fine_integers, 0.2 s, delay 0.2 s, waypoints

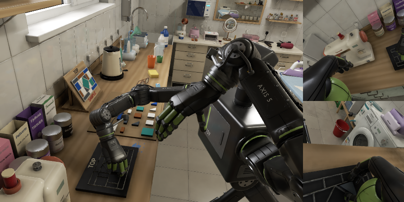R 456 -44 33, 0 0 -100, -45 89 0, 25, tips 15 27 124, 24 67 125, 6 67 125, -10 41 60, -22 40 54. L 315 185 384, 0 0 -100, -100 0 0, 96, tips 15 12 123, 21 -106 124, 4 -106 125, -13 -107 122, -28 -104 102. Base. Camera 507 635 725, -21 -85 -48, -98 19 7
45602,-4394,3285,7332,-30541,-29,2507,1525,2675,12410,2388,6661,12529,646,6703,12507,-986,4116,5994,-2169,4013,5377,31465,18483,38386,22201,-22202,-22,9600,1507,1200,12309,2109,-10567,12423,399,-10621,12529,-1252,-10690,12154,-2813,-10438,10221,0,0,0

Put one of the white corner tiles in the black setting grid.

45602,-4394,3485,7331,-30546,-47,2614,1546,2647,12414,2388,6811,12529,643,6694,12501,-982,4026,6571,-2140,3885,5948,31484,18415,38388,22209,-22209,-17,9600,1507,1199,12309,2108,-10565,12424,399,-10618,12530,-1253,-10690,12154,-2813,-10437,10222,1,13,2
